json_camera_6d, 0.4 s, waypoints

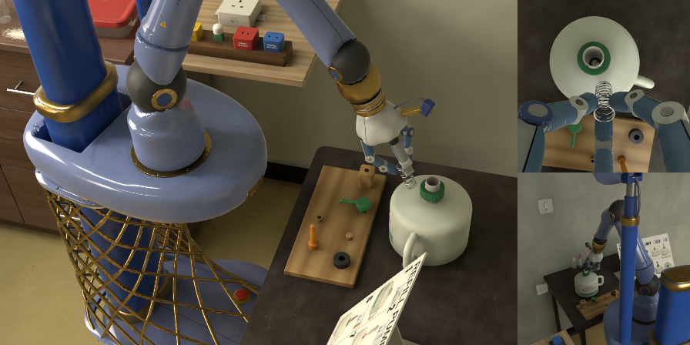R 263 -13 1557, 45 69 57, -58 71 -40, 15, tips 0 -15 146, 13 7 146, -14 8 146. Base. Camera 1328, -9 -70 -71
{"arm": {"position": [0.263, -0.013, 1.557], "rotation": [0.675, 0.151, -0.722, -0.582, 0.710, -0.396], "gripper": 0.015, "thumb": [0.000, -0.015, 0.146], "index": [0.013, 0.007, 0.146], "middle": [-0.014, 0.008, 0.146]}, "base": [0.000, 0.000, 0.000]}

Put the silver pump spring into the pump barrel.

{"arm": {"position": [0.319, -0.035, 1.536], "rotation": [0.737, 0.408, -0.539, -0.664, 0.582, -0.469], "gripper": 0.000, "thumb": [0.000, -0.006, 0.142], "index": [0.002, 0.001, 0.140], "middle": [-0.003, 0.002, 0.141]}, "base": [0.000, 0.000, 0.000]}
